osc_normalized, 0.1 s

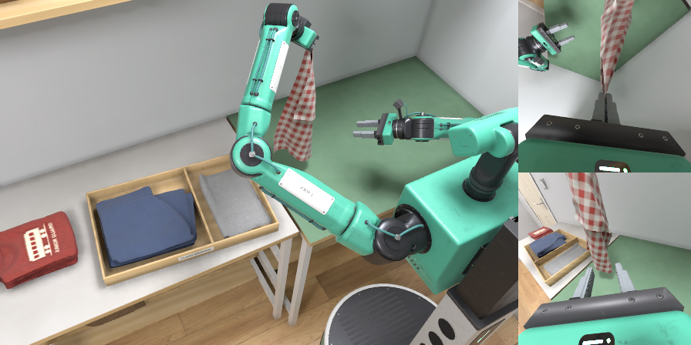R 522 -6 1036, 69 62 -37, 66 -75 0, 41. L 650 154 1338, 24 -62 -74, 93 36 0, 2. Base. Camera -338 843 2166, 57 -31 -76, -45 -89 3

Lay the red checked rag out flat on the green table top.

[0.000, 0.000, 0.000, 0.000, 0.000, 0.000, 0.25, 0.000, 0.000, 0.000, 0.000, 0.000, 0.000, 1.00, 0.000, 0.000, 0.000]
